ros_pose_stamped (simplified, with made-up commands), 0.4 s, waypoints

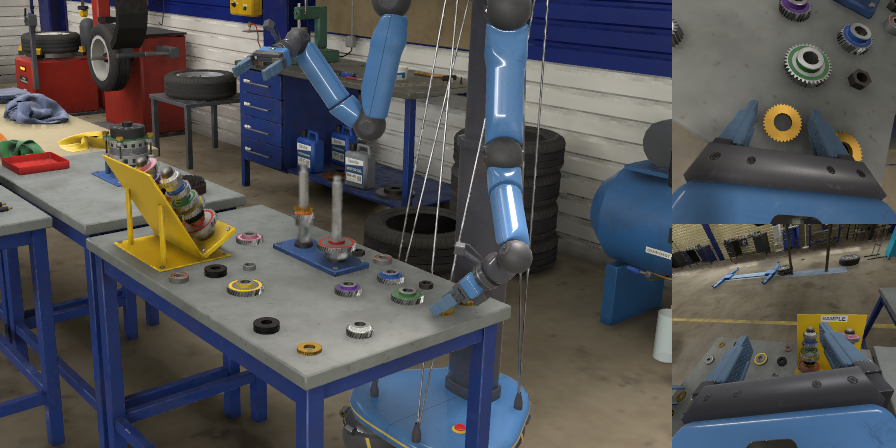R 460 -356 494, 91 28 -31, 30 -95 0, 94. L 378 337 20, 29 -69 -67, -92 -39 0, 70. Base. Camera 1770 1694 815, -59 -75 -30, -79 62 1
right_pose: {position: {x: 0.4596, y: -0.3561, z: 0.4938}, orientation: {x: -0.801, y: -0.122, z: -0.580, w: 0.089}}
right_gripper: {position: 0.0940}
left_pose: {position: {x: 0.3785, y: 0.3367, z: 0.0203}, orientation: {x: 0.760, y: -0.506, z: 0.340, w: 0.227}}
left_gripper: {position: 0.0705}
base: {forward: 0.0000, left: 0.0000, turn_left: 0.000}

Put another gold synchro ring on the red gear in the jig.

right_pose: {position: {x: 0.4594, y: -0.3565, z: 0.4938}, orientation: {x: -0.801, y: -0.122, z: -0.580, w: 0.089}}
left_pose: {position: {x: 0.3786, y: 0.3367, z: 0.0205}, orientation: {x: 0.760, y: -0.506, z: 0.340, w: 0.226}}
left_gripper: {position: 0.0305}
base: {forward: -0.0001, left: 0.0000, turn_left: 0.000}
